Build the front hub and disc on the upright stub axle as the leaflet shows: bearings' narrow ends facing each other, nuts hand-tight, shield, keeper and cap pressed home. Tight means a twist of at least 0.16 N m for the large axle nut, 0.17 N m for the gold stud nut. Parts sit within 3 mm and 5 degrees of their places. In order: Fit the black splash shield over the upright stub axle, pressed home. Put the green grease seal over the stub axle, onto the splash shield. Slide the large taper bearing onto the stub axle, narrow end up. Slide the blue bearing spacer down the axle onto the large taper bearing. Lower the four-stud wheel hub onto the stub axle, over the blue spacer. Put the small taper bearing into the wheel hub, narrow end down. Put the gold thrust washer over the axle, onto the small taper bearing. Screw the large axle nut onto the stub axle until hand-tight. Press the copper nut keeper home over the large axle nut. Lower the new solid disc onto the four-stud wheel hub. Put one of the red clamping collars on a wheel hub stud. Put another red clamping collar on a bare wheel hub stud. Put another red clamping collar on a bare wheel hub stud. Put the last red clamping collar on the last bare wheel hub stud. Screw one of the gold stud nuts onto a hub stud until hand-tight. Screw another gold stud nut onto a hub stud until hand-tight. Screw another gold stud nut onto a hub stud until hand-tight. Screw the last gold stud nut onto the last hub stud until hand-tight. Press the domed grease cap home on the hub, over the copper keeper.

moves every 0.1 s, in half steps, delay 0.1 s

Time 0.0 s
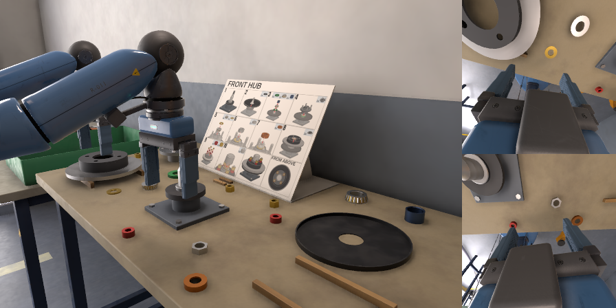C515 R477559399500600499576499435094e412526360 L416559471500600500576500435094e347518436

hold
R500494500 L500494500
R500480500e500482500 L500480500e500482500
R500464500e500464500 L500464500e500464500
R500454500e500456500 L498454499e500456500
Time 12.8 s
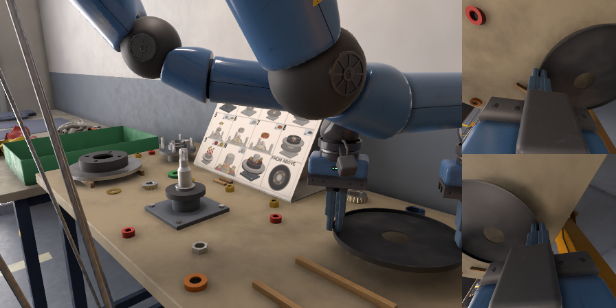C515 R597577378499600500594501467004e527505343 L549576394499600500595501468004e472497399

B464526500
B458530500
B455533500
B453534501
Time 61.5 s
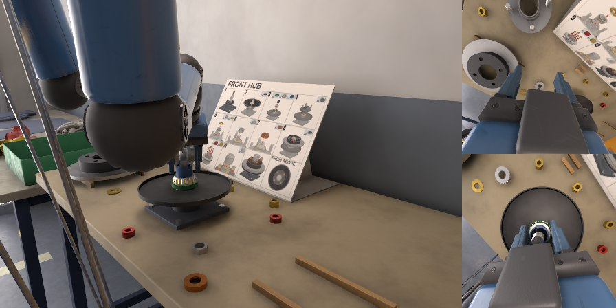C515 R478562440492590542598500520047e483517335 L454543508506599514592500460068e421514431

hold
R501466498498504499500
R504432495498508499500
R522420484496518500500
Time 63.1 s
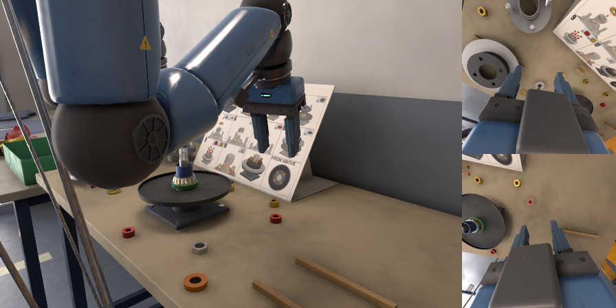C515 R529543402515596525585501448047e481517324 L454543508506599514592500460068e421514431

R589498432495534502500
R589500432492534503500
R588500434494534504500
R590498435494534504500
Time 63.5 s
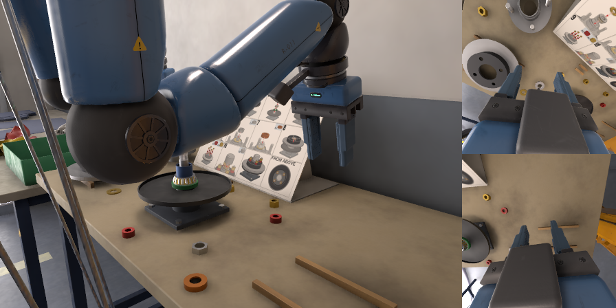C515 R548543387517597518570501428047e482517328 L454543508506599514592500460068e421514431

R591498433494536504500
R589498432496536505500
R587498431496534505500
R586498433496532505500
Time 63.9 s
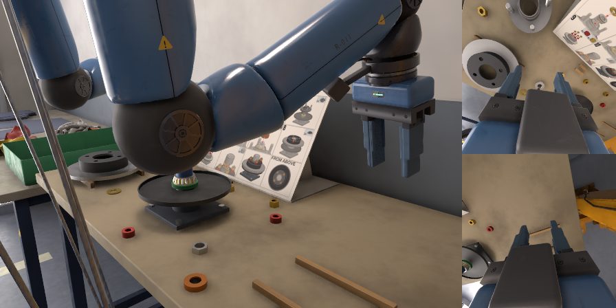C515 R570543371517598510546501411047e494517334 L454543508506599514592500460068e421514431

R582500438496532505500
R569500447497524503500
R553498460497514501500
R528498477500508500500
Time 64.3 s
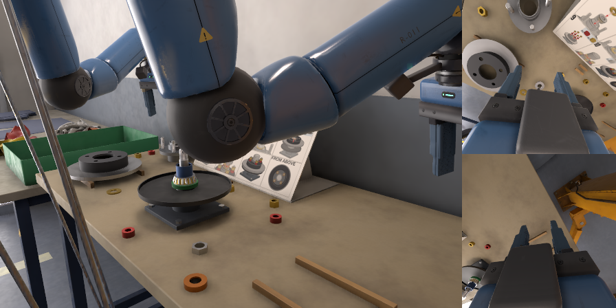C515 R584543360515599505529500404047e505514335 L454543508506599514592500460068e421514431

R508498492
R500498500498500499500
hold
hold
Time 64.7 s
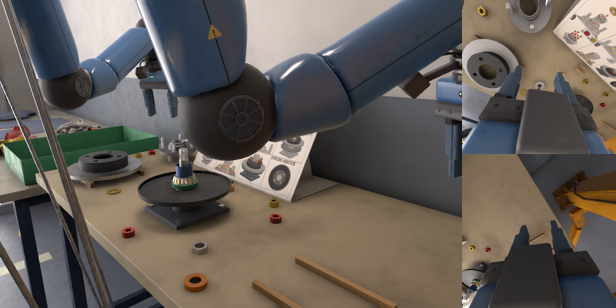C515 R586542359515599504528500404047e506514335 L454543508506599514592500460068e421514431

hold
B498504499
B495510499
R496498500 B492518500
